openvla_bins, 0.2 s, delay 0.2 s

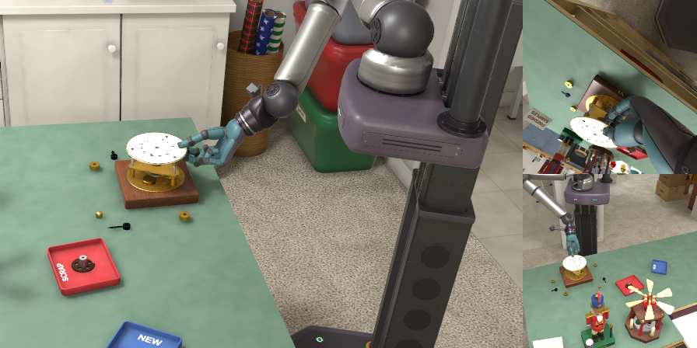R -170 -60 1689, -98 7 -20, -6 83 55, 0, tips 15 44 124, 24 54 125, 6 54 125, -10 43 56, -22 42 51. Base. Camera 977, 11 -84 -54

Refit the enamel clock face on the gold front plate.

128 132 129 128 128 128 0 128 128 128 128 128 128 128 128 128 128 128 128 128 128 128 128 128 128
